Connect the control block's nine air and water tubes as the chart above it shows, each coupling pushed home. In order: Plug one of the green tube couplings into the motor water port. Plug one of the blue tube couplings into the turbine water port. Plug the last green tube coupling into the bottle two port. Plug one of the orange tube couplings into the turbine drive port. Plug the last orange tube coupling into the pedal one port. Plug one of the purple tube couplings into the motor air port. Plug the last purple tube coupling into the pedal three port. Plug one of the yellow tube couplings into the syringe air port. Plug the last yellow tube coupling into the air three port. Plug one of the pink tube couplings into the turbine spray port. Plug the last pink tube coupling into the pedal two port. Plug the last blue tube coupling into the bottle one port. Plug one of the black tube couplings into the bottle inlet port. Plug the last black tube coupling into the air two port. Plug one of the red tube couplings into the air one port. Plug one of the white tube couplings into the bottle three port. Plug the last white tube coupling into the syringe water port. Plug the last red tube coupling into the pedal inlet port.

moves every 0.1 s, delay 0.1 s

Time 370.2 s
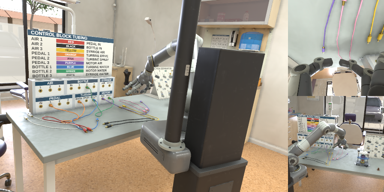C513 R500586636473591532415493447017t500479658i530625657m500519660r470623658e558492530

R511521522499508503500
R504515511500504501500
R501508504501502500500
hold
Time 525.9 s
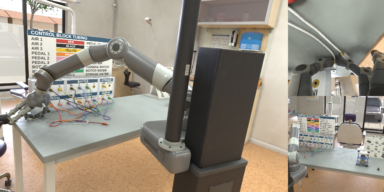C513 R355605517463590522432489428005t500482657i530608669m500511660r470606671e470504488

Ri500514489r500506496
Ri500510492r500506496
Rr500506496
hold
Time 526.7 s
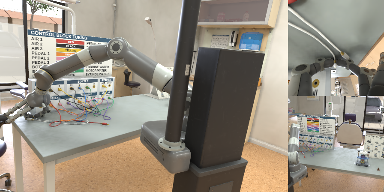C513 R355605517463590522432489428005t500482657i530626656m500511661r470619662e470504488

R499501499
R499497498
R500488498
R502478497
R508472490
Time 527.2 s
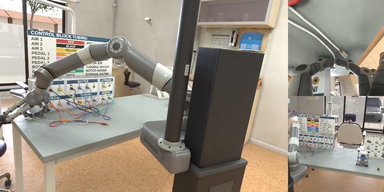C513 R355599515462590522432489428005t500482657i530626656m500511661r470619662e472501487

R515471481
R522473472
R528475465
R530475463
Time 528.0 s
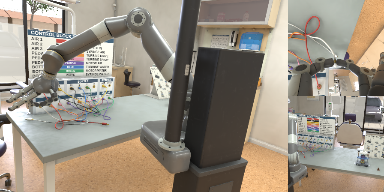C513 R380574489461590522432488428005t500482657i530626656m500511661r470619662e494471473

R531475508
R530478528499500500500
R529482541498500500500
R529488547
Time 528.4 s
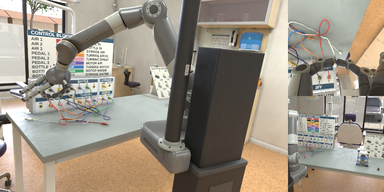C513 R393565502461590521432487428005t500482657i530626656m500511661r470619662e508463474

R530493550499501500500
R530497550
R531499550499500501500
R531500549
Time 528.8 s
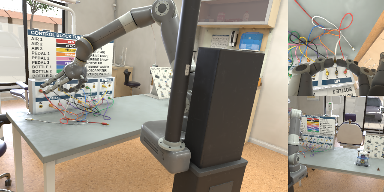C513 R405564522460590520432486428005t500483657i530626656m500511661r470619662e518460480

R531500550
R531500549
R531501549
R531501549499501501500
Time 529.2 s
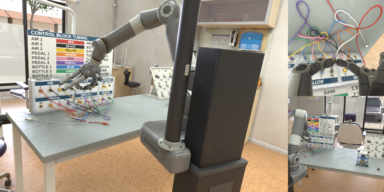C513 R420565546460589519432485428005t500483657i530626656m500511661r470619662e525461488

R531502549
R530504549
R529507548500500501500
R523510543
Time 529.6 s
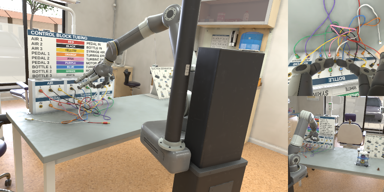C513 R431566566459589519432483429005t500483657i530626656m500511661r470619662e532464498

R515510537500500501500
R504510527
R497508519
R494505510
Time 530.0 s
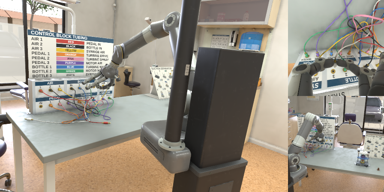C513 R434571579458589518432482429005t500483657i530626656m500511661r470619662e532470507

R496502505
hold
hold
hold
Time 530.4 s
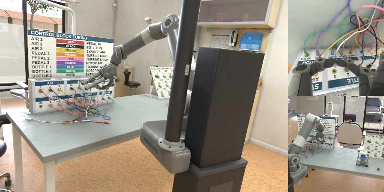C513 R433571580458589519432483429005t500483657i530626656m500511661r470619662e531471508

hold
hold
hold
hold
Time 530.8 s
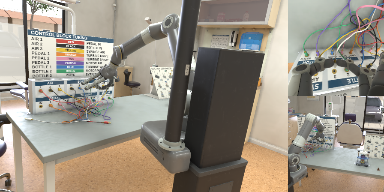C513 R433571580458589519432483429005t500483657i530626656m500511661r470619662e531471508

hold
R497500502
R495500505499501500500
R492500508499502500500
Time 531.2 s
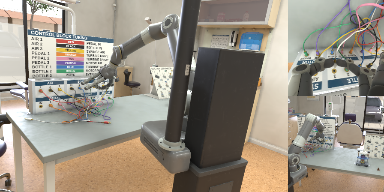C513 R432571581458589518432482429005t500483657i530626656m500511661r470619662e530472509

R490500509500503500500
R489500510
R489500510501502500500
R491501509501502501500
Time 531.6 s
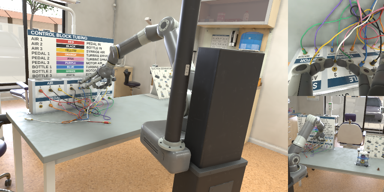C513 R426571586459589520429482432005t500483657i530626656m500511661r470619662e526475511

R492501506
R495501506
R496501504
R497500503
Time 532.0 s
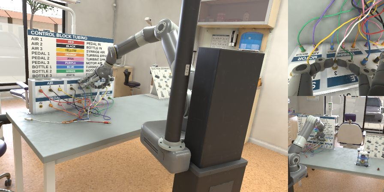C513 R424572588458589520429482432005t500483657i530626656m500511661r470619662e524477513

R498500503
hold
R498500502r500505495
hold
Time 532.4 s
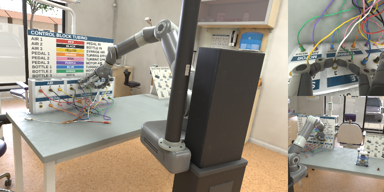C513 R424572588458589521429482432005t500483657i530626656m500511661r470620661e524478513

hold
R497500503r500507493
R496500503r500508493
R495499504500500500500r500507493
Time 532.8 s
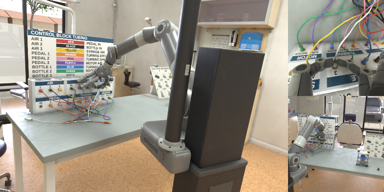C513 R424572588458589521429482432005t500483657i530626656m500511661r470627654e523478514

R493499507500499500500r500499502
R491500509r500495506
R490500510r500495505
R489500510r500492508
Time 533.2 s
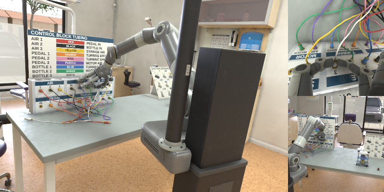C513 R423572590458589520430482430005t500482657i530626656m500511661r470629653e522480515

R490500510500501500500r500492508
R490500509r500496504
hold
hold
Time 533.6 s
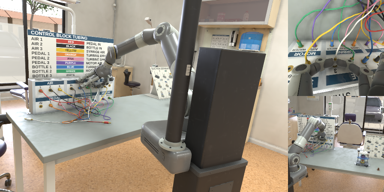C513 R422572591456588519433483427005t500482658i530626656m500511660r470629653e523481516

hold
R494500505t500512493m500481488r500501499
R495500504t500504498m500493497r500500501
R496500504t500499500m500501500
Rt500498500m500502500
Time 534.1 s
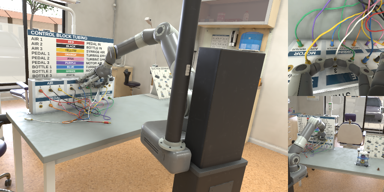C513 R422572591456588519434483427005t500482658i530626656m500511660r470629653e523481516

R496500503t500496500m500504500
Rt500496500m500504500
R499501500498505499500t500498500
R502501497498504499500t500501500
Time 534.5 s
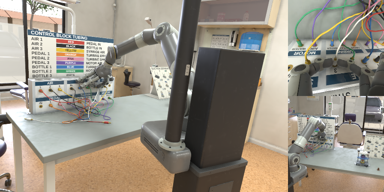C513 R422572591456588519434483427012t500479658i530626656m500514660r470629653e523481516

R504502495497503498500t500501500
R505503495498502498500
R503503497499501499500m500502500r500501499
R501503499t500501500i500499501r500500499
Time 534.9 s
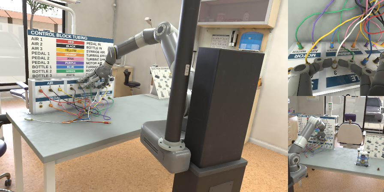C513 R423573589457589518433482428013t500479658i530626656m500515660r470626655e524480516

Rr500499500
hold
Rr500503497
hold
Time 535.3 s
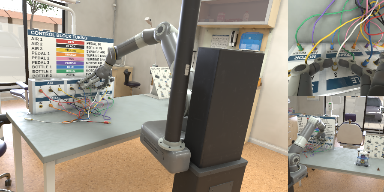C513 R423573589458589518432482428014t500480657i530625656m500517660r470621660e524480516

Rt500502501m500498500r500504497
Rt500505501m500495500
Rt500505500m500495500
Rt500505500m500495500
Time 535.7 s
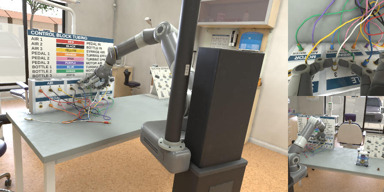C513 R423573589458589518432482428009t500482658i530625656m500514660r470624658e524480516

Rt500499500m500495500
Rt500500499m500498499
Rt500505496i500495504m500490494r500497503
Rt500512493i500493506m500482488r500493506
Rt500515491i500493506m500478485r500493506
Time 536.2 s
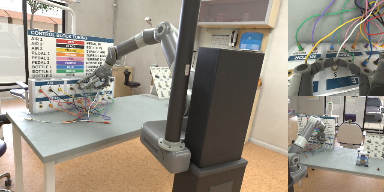C513 R423573589458589518432482428002t500484657i530623658m500510660r470623658e524480516

Rt500512494i500492506m500482489r500492506
Rt500508496i500492506m500487493r500492506
Rt500509495i500492506m500486492r500492506
Rt500511494i500492505m500483490r500492505
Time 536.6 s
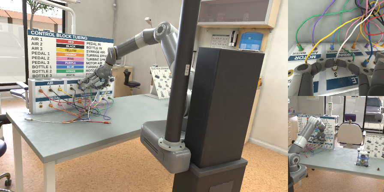C513 R424573589458589518433482428001t500485657i530614666m500509659r470615665e524480516

Rt500512493i500504497m500481488r500504497
Ri500514489r500513489
Ri500514489
Ri500511491r500513488
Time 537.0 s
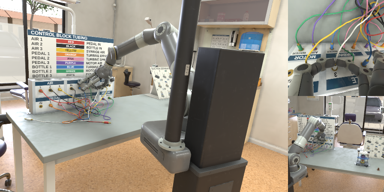C513 R424573589458589517433482428000t500486657i530619662m500509659r470621660e524480516

Rr500506494
Rr500501499
Rr500498502
hold
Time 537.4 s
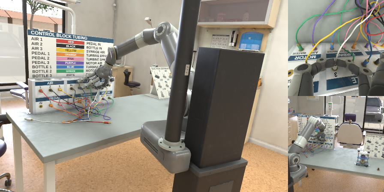C513 R424573589458589518432482429000t500486657i530626655m500509659r470627655e524480516

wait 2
R499500501
R498500503
R496499505
R494499506
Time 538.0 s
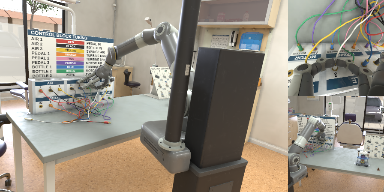C513 R423573589458589517432482429000t500486657i530626655m500509659r470627655e523481516

R493500507
R493499507r500499501
R493499507r500498502
Rr500495505
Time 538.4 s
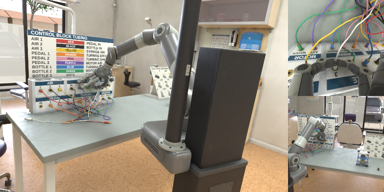C513 R423574590458589517432482429000t500486657i530626655m500509659r470627655e523481517

hold
hold
R494499505
R496499504
